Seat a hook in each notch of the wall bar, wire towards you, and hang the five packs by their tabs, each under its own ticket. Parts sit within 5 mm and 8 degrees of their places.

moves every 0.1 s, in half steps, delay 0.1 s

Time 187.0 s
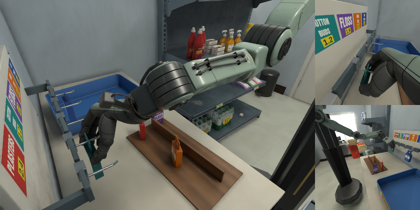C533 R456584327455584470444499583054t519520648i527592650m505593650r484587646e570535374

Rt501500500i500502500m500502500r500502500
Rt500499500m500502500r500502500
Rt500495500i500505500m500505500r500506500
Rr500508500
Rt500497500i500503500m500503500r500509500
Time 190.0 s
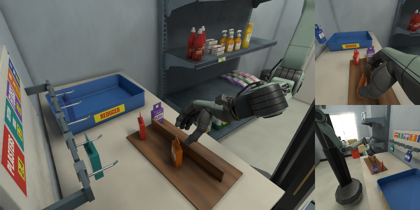C533 R519602363444582488480500598066t519514648i527598650m505599650r484599646e617576403

R498500499
hold
R500500500
hold
hold
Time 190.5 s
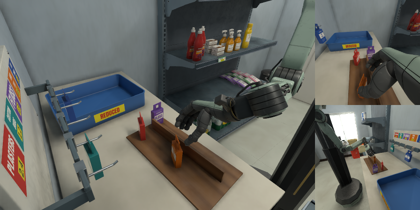C533 R519602363444582488480500598066t519514648i527598650m505599650r484599646e616576403

R494520498499502502500
R489542496
R486554497501500503500
R484556497
R486548497
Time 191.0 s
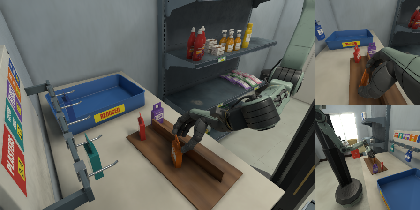C533 R516611362442581489481499598066t519514648i527598650m505599650r484599646e616575402

R490534499
R494516500
R498504499
hold
hold
hold
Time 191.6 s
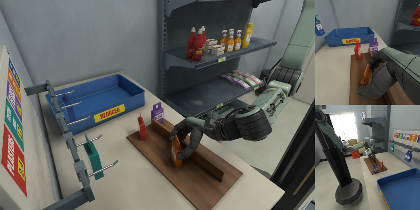C533 R514618361442581489481500598066t519514648i527598650m505599650r484599646e615575402

hold
hold
R501498503
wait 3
Rt500505500i500496500m500496499r500497500
Rt500507500i500495500m500494499r500495500
Ri500495500r500495500
R500500500t500504500i500495500m500495500r500495500
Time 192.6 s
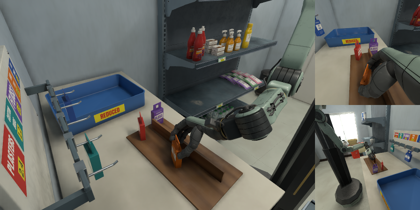C533 R514618362442581489481500598059t519517648i527595650m505596650r484596646e615575402

Rt500499500i500499500m500501500r500495500
Rt500503500i500499500m501500500
Rt501508500i500497500m500499500
Rt501511499i500495500m500497500
R500488500
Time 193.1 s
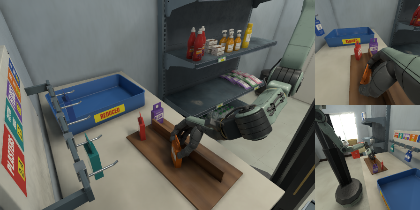C533 R514618362442581489481500598056t519519649i527593650m505594650r484590646e615575402

R500466500t500510498i500492499m500495499r500497500
R482446504500496500500
R454438512500492500500
R430444520500490500500
R416456524500488500500
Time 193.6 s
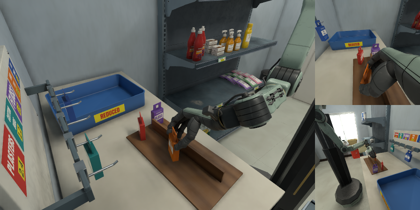C533 R509607363443581487478500597054t519521648i527592650m505593650r484587646e613574401

R409462524500486500500
R407464525500484500500
R407464525499484502500
R409462526501486503500
R409464526501486503500
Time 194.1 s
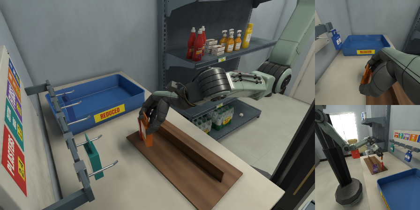C533 R485596369446581479465500594054t519521648i527592650m505593650r484587646e600570401

R407464523499486502500
R409464524499486502500
R409464526499486502500
R408466521498486499500
R406468514500486500500
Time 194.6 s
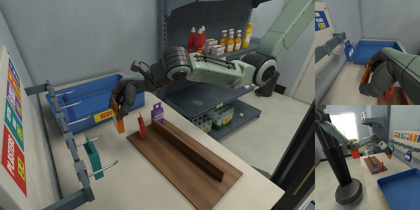C533 R462587375448581473454499589053t519521648i527592650m505593650r484587646e583561401

R417474501499488502500
R439488487499492502500
R464496481
R487498489
hold
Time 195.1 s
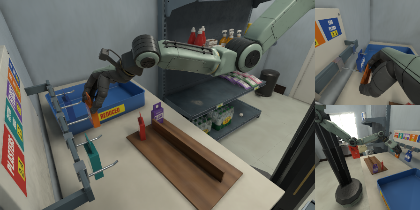C533 R440581375452581468444500583053t519521648i527592650m505593650r484587646e568549400

hold
hold
hold
hold
R501502498
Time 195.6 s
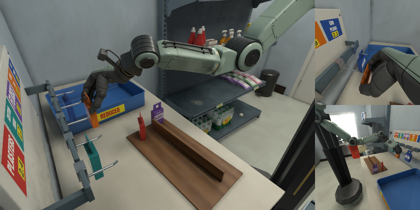C533 R440581375451581468445500583053t519521648i527592650m505593650r484587646e568548400

hold
R500500500
hold
hold
R488498492
R477496481
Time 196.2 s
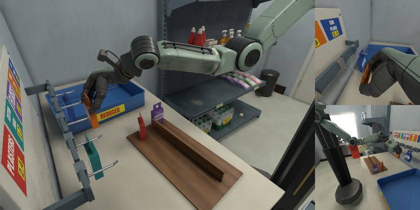C533 R440582375451581468445500583053t519521648i527592650m505593650r484587646e568548400

R470498477
R469504479
R467504478
R469502479
R480504485
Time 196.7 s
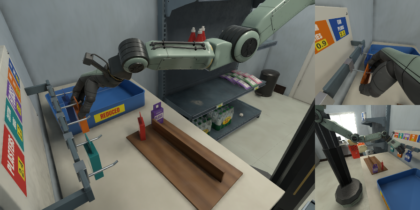C533 R432582369451581468445500583053t519521648i527592650m505593650r484587646e560537396

R492508493
R499506497
hold
hold
hold
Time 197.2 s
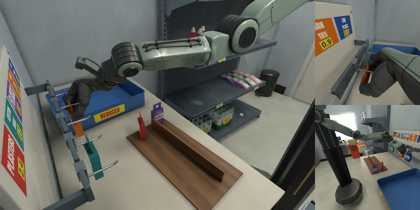C533 R429583367451581468445500583053t519521648i527592650m505593650r484587646e556531394

hold
R499498502
R499498504
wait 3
Rt501505500i500497500m500498500
Rt500499500i500499500m500499500
Ri500501500m500501500r500501500
hold
Rt500500499i500501500m500502500r500502500
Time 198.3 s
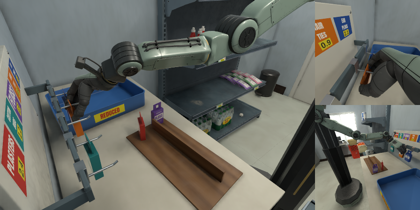C533 R429583367451581468445500583056t519519648i527593650m505593650r484587646e556531394

Rt500499500i500501500r500502500
Rt500495500i500505500m500505500r500505500
Rm500504500r500508500
Rm500502500r500510500
Ri500501500r500507500
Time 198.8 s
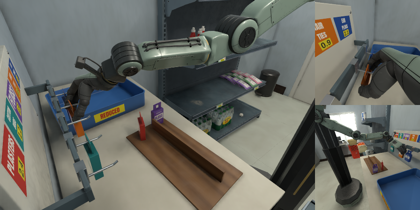C533 R429583367451581468445500583065t519514648i527598650m505599650r484594646e556531394

R509498505
R524498517
R540498526
R550498532
R555500536500502500500
